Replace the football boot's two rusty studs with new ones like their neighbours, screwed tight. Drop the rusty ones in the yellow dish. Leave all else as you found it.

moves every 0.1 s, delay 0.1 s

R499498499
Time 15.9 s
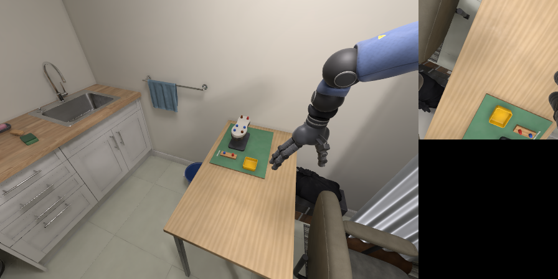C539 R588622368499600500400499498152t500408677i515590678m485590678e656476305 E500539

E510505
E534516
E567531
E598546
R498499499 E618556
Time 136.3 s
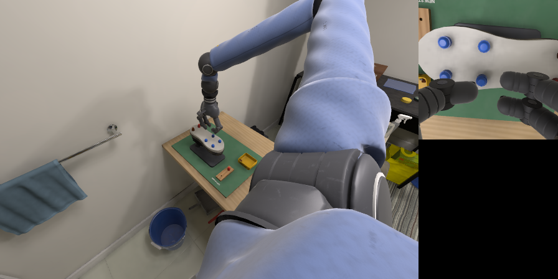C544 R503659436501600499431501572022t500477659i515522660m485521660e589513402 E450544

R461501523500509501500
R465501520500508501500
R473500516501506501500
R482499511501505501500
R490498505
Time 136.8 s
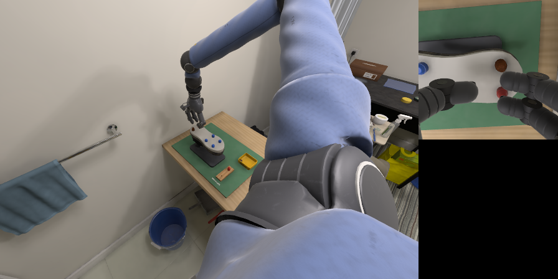C544 R484660447501600499443501582022t500477659i515522660m485521660e566510408 E450544

hold
hold
hold
hold
R500505499
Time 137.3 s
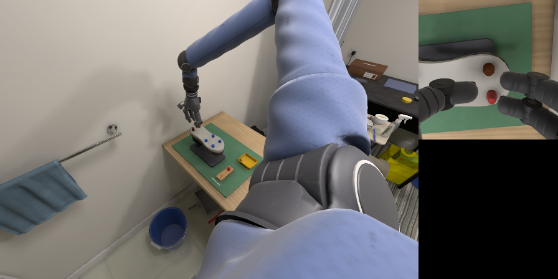C544 R481660449500600500445500583022t500477659i515522660m485521660e563510408 E450544

R500512499
R500516499
R500517498501501500500
R500515498
R500512498
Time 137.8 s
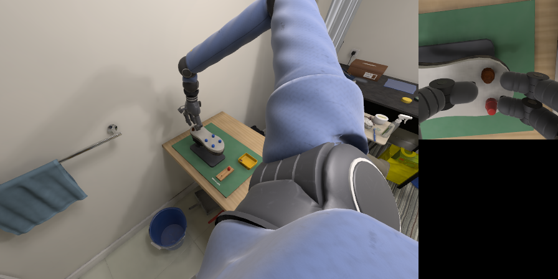C544 R481668449500600500445500584022t500477659i515522660m485521660e560513410 E450544

R500508499
R500505498
R500503498
R500502498
hold
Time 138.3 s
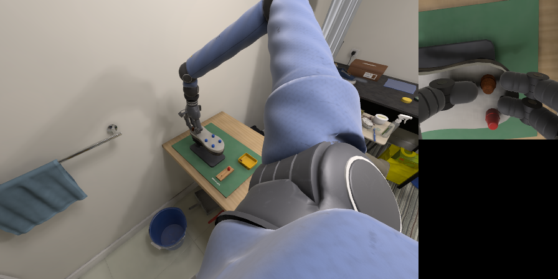C544 R481673449500600500445500584022t500477659i515522660m485521660e558516411 E450544

hold
R500501499
R500502499
Ri500500501
Rt500499501
hold
Rm500501501
Rt500503501i500497501m500497501
R501497498500499500500t500504501i500496501m500496501
R501493498t500504501i500496501m500496501
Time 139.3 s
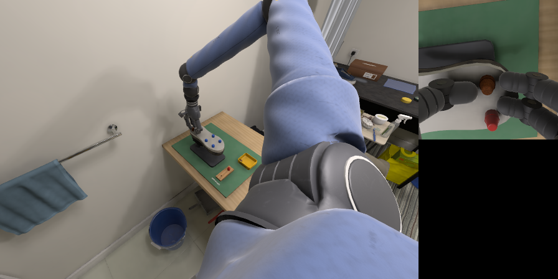C544 R481673450500600500445500584020t500477658i515520660m485521660e558516411 E450544

R500493498t500504500i500495500m500495500
R500495498t500504500i500495500m500495500
R501497498500499500500t500499500i500495500m500495500
Rt500498499i500499500m500495500
Rm500495500
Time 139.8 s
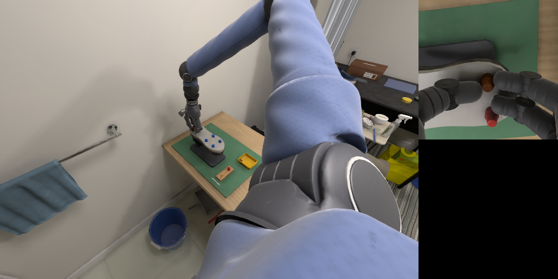C544 R481672449500600500444500583010t500482660i515515661m485513660e559515411 E450544

R500499498500499500500m500495500
Rt500508496i500493496m500496497
Rt500515492i500487493m500492493
Rt500519489i500483490m500489491
R500498499500499500500m500491494
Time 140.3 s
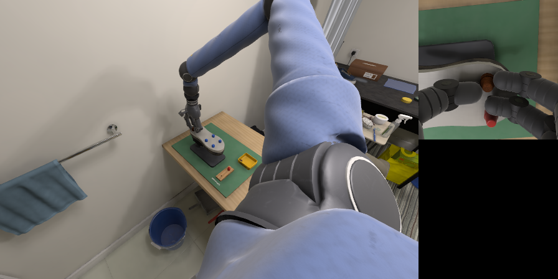C544 R481672449500600500443500582006t500482658i515515661m485506657e559515410 E450544

Rt500519489i500480489m500494498
Ri500478488
R500499500501499500500m500497500
hold
R500499500500496499500
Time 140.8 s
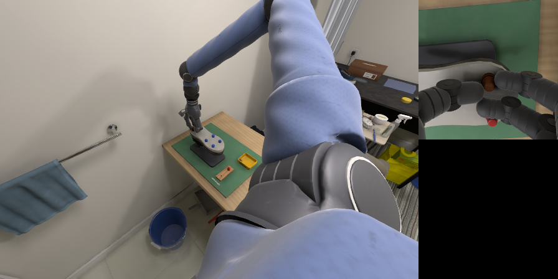C544 R481671449500600500442500582001t500484659i515516662m485498654e559515411 E450544

R499499500500493499500
R499500501500487500500
R499500501500482500500
R499500501500478500500
R498500501500477500500
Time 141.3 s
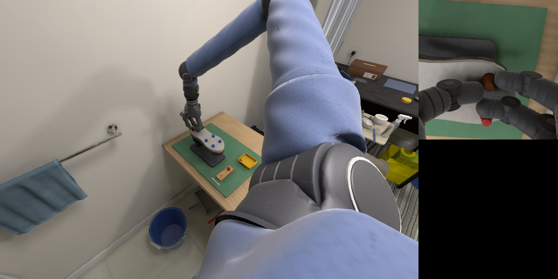C544 R481671450500600500428500570000t500484659i515516662m485498654e557513411 E450544

R498499501501485500500
R499499500
hold
R500500500500500500500
Rt500517489i500479489m500498499
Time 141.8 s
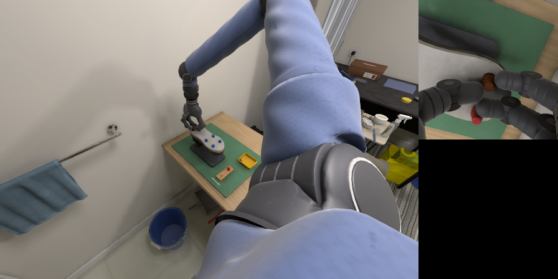C544 R481671450500600500415500552000t500484659i515516662m485498654e555511410 E450544

R499499500500497500500t500514491i500482490m500501500
R499498500500492500500t500513492i500483491m500502501
R498496500500480500500t500511493i500484492
R497494500501468500500t500510494i500485493m500502502
R496492500501463500500m500502502
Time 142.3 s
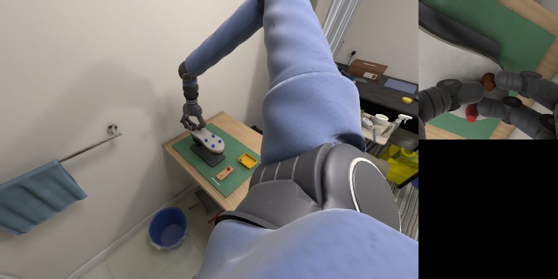C544 R481671450500600500406500533001t500484659i515516662m485499655e553510410 E450544

R496490500500462500500t500509494m500502501
R497491499500463500500t500511494i500484492m500500501
R497492499501463500500i500484491
R498495498500463500500i500486492
R498496497500464500500t500510494i500486493m500499500
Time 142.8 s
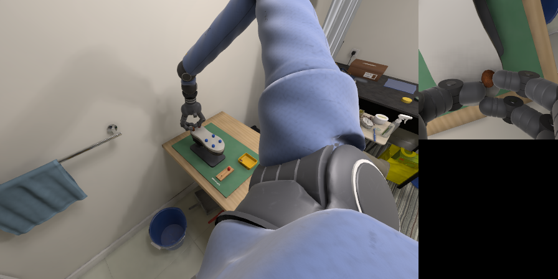C544 R479669450500600500407500463000t500486660i515514663m485501657e546502407 E450544

R498497497500471500500e480493498
R499497498500478500500
R499498498500488500500
hold
hold
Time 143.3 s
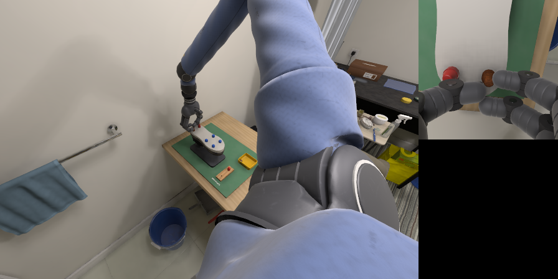C544 R478669449500600500430500429000t500486660i515514664m485501657e539497406 E450544

Rt500507496i500489495
Rt500502499i500496499
Rt500499500i500501500m500501500
Rt500498500i500503500m500502500
Rt500496500i500504500m500504500
Rt500495500i500505500m500508501
Rt500494499i500505498m500514502
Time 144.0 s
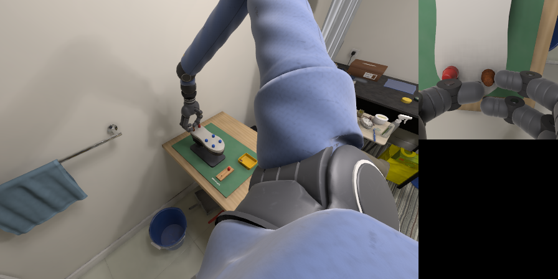C544 R478669449500600500429500429004t500483660i515517664m485503657e539497406 E450544

Rt500497499i500503497m500513502
Rt500499499i500501497m500509502
Ri500499498m500505501
hold
hold
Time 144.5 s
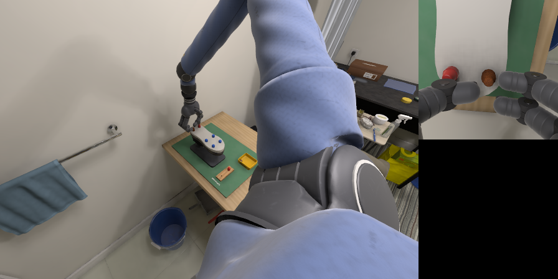C544 R478669449500600500429500429016t500479659i515519660m485518659e539497406 E450544

R501498499500502500500
R501497499500513500500
R502496499500526500500
R502496500500538500500
R503498500500547500500
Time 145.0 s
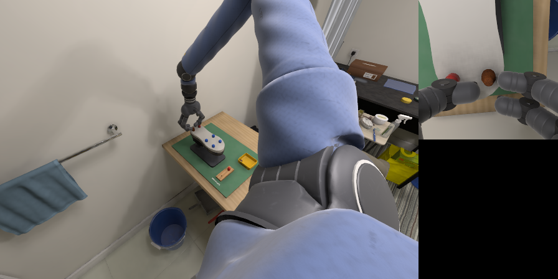C544 R479669450500600500413500451017t500479659i515519660m485518660e542499407 E450544

R503498499500551500500
R504498498501551500500
R504498497501551500500
R503499497500551500500
R503499497500550500500
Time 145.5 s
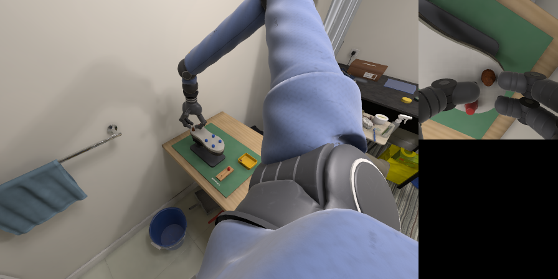C544 R481668450500600501410500544017t500479659i515519660m485518660e555509409 E450544

R502498496500548500500
R502499496500542500500
R501500496500534500500
R501500497500520500500
R500499498
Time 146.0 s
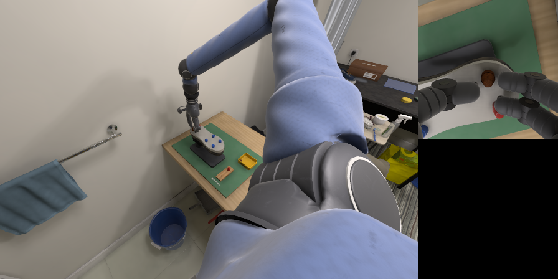C544 R481669449500600500463500593017t500479659i515519660m485518660e562516410 E450544

hold
hold
Rt500504500i500497500m500497501
Rt500506500i500495500m500496501
R500498498500499500500i500495500m500495500
Rt500504500i500495500m500495500
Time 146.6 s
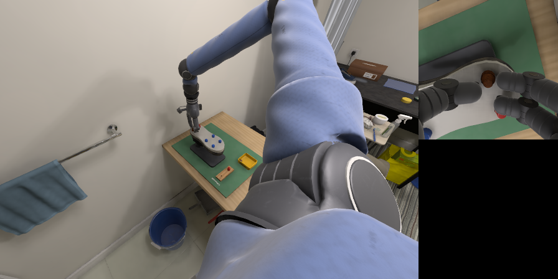C544 R482669449500600500468500595011t500483659i515517660m485517660e562517410 E450544

Rt500503500i500495500m500495500
R500498499500499500500t500498500i500495500m500495500
R500498499500495500500i500500499m500495500
R500499499500491500500t500502498i500498498m500499499
R500499499500483500500t500506497i500496497m500498498
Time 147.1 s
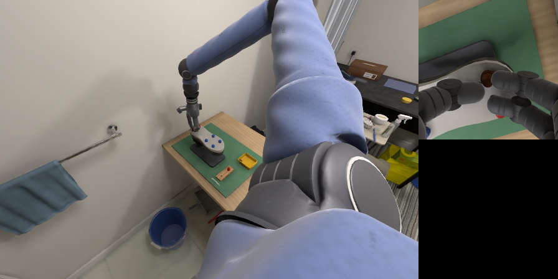C544 R481669449500600500465500593004t500484659i515512661m485509660e562516410 E450544

R499498500500474500500t500510495i500493496m500496496
R498498500501463500500t500508495m500496497
R498498501501455500500t500509495i500491496
R497498501500451500500e480485498
R497498501500451500500t500509495i500490496m500498500
